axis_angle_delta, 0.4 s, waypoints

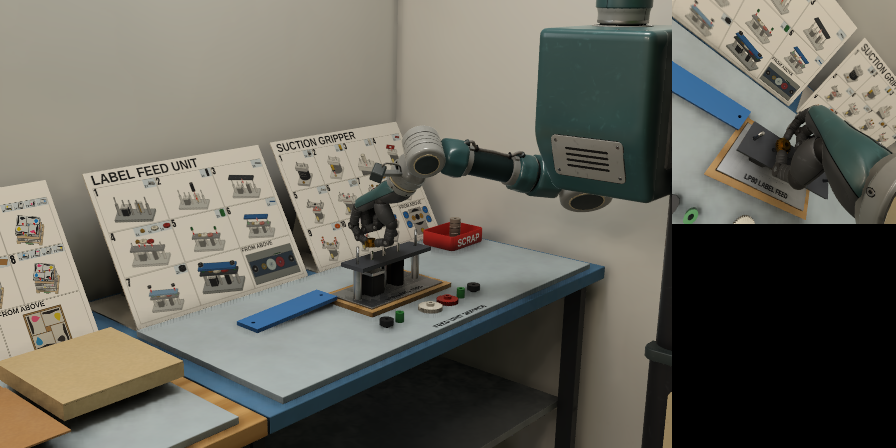R 546 -48 116, 1 0 -100, 100 0 1, 9, tips 17 30 106, 18 63 108, 6 45 63, -10 42 56, -22 42 51. Base. Camera -529 1175 597, 67 -70 -26, -72 -69 0

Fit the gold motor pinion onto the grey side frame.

position: -0.1 -0.1 -0.3; rotation: -0.10 -0.90 -0.42 0.2; gripper: 0.0; thumb: 0.0 0.4 -0.2; index: 0.1 -0.8 -0.4; middle: 0.0 0.0 0.0; ring: 0.0 0.0 0.0; little: 0.1 0.0 0.0
base: 0.0 0.0 0.0
